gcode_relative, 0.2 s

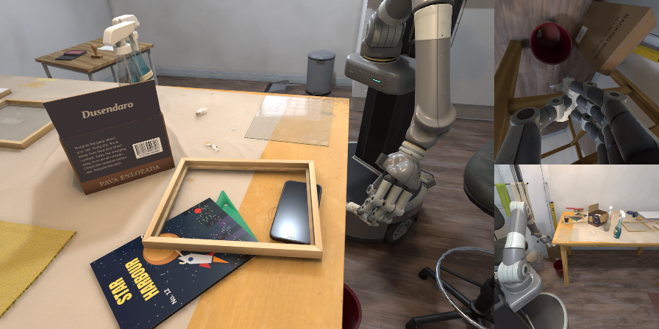R 553 469 659, 57 4 -82, 47 80 37, 6, tips 0 -21 174, 30 -3 175, 0 9 180, -30 0 176. Camera 1116 838 1279, -37 -71 -59, -87 49 -5

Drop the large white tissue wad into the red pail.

G91 G1 X8.8 Y-2.9 Z-48.1 A-0.2 B0.3 C0.4 S0.0
